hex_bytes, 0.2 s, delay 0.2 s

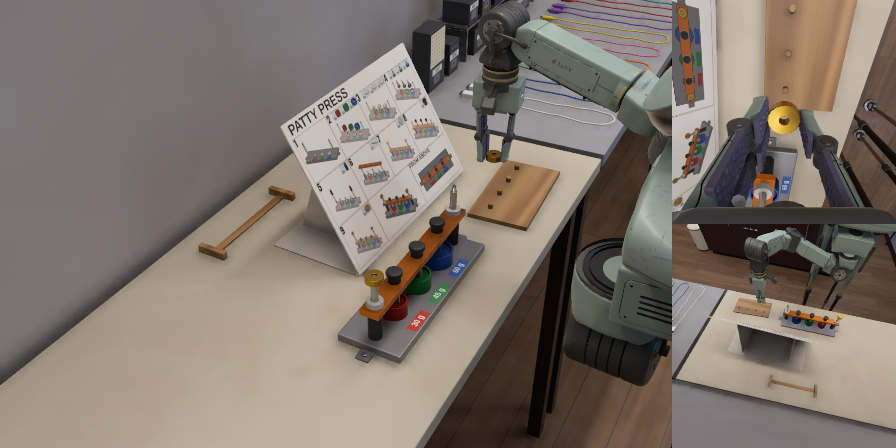R 267 758 1337, 0 100 0, 91 0 -41, 28. Base. Camera 1756, -2 56 83, 100 4 0

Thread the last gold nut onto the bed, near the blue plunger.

6D675E76F7F98034E5CC0800800800
